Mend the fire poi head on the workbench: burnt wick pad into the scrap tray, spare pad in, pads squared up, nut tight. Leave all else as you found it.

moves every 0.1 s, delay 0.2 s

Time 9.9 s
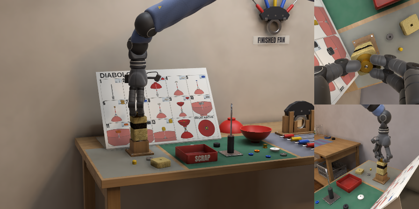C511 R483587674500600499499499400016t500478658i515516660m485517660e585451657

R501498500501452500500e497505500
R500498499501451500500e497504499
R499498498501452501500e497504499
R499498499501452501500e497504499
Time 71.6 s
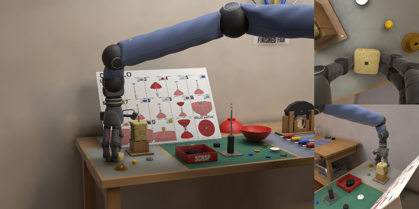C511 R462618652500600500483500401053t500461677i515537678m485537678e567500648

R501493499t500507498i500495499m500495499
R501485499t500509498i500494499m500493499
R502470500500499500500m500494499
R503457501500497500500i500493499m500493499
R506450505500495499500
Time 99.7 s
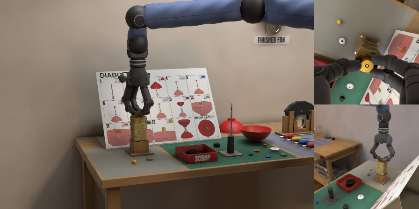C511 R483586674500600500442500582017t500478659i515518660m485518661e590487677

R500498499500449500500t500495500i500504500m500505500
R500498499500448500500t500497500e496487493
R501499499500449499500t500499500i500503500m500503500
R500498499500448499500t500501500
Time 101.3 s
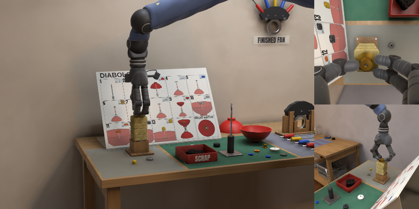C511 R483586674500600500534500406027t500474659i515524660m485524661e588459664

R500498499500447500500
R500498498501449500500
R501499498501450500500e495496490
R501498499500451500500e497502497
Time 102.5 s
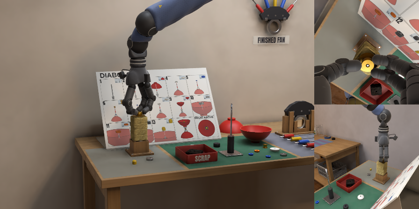C511 R483586674500600500551500586018t500479659i515520660m485519661e585448654

R500499498501485500500t500505498i500499499m500499499
R500499498t500508497i500498498m500496498
Ri500497498m500496498
Rt500507497i500495498m500494498
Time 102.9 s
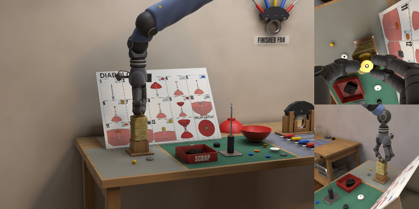C511 R483586674500600500503500600018t500477659i515518660m485518660e585449654

Rt500506497
Rt500505498i500496499
R500500499
Ri500496498
hold
Rt500506497i500495498m500494497
Rt500507497m500493497
R500500498500506500500e498512506
R500500498499525500500
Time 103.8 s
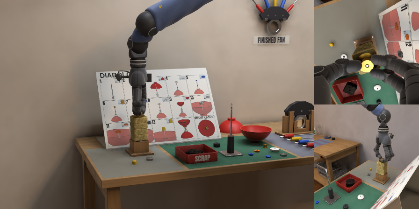C511 R483586674500600501503499600016t500479659i515517660m485518660e585449654

R501500499499544501500i500495497
R501500499500552501500
R501500499500555500500
R500500498500555500500
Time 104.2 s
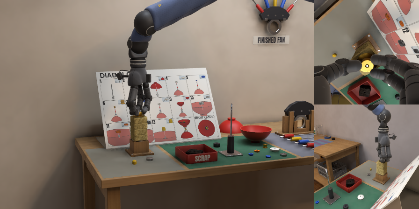C511 R483586674499600500545500589016t500479659i515517660m485518661e586453659

R500500498500556500500
R501500498500555501500
R501500498500555501500
R501500498500556500500
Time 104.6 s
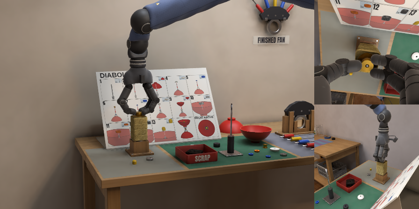C511 R483586674500600500596500530016t500479659i515517660m485518661e588461666

R500500498500555500500
R500500498500553501500
R501500498500553501500e498521506
R501500498500553500500
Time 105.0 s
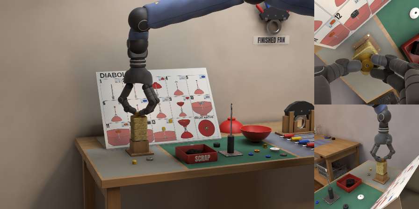C511 R483586674500600500587500451016t500479659i515517660m485518661e589470671

R500500498500553500500
R500500498501552500500
R501500498501552500500
R501500498500552501500e498518503
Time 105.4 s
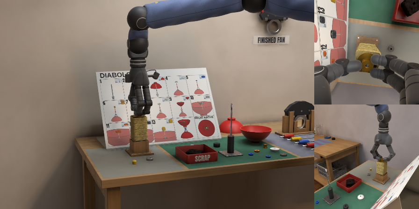C511 R483586674500600500529500404016t500479659i515517660m485518661e590478674

R500501498500552501500
R501500499500551500500
R500500498500551500500e495515498
R500500498501550500500
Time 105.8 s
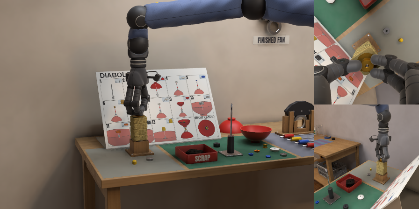C511 R483586674500600500455500411016t500479659i515517660m485518661e590484677

R500500498501548500500e495507496
R500500498500548500500e496503496
R500500498500548501500e497504498
R501500498501548501500e497503498
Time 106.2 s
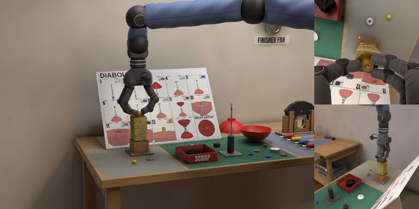C511 R483586674500600500407500464016t500479659i515517660m485518660e590488677

R501500499501547500500e497504497
R500500498500547500500e496503496
R500500498500547500500e496503496
R500500498500548501500e496503497
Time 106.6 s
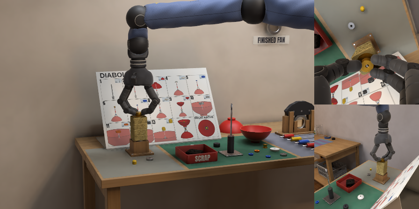C511 R483586674500600500406500533016t500479659i515517660m485518660e590488677

R500500498500540501500t500504498i500497499m500495498e496502497
R500500498500520500500t500501500i500499500m500499500
R500500498500497500500t500499500i500501500m500501500e496494495
R500499498500472500500t500497500i500503500m500503500
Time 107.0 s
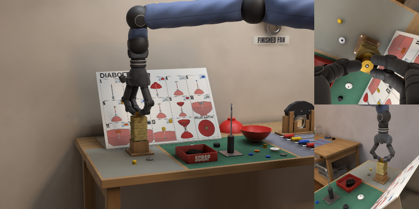C511 R483586674500600500442500581016t500479659i515517660m485518661e590488677

R500499499500455499500t500496500i500504500m500504500
R501499499500449499500t500496500i500505500m500504500
R500497499500447500500i500503500m500504500e497487494
R501497499500449500500t500499500i500503500
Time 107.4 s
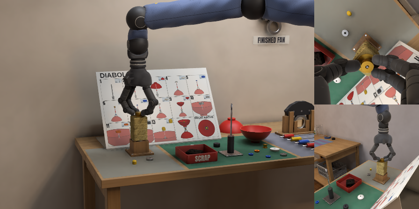C511 R483587674500600500412500548023t500476659i515520660m485521661e590484676

R501498498500449500500
R500498499500449499500e495487490
R500498499500449499500m500500499
R500498498500447500500
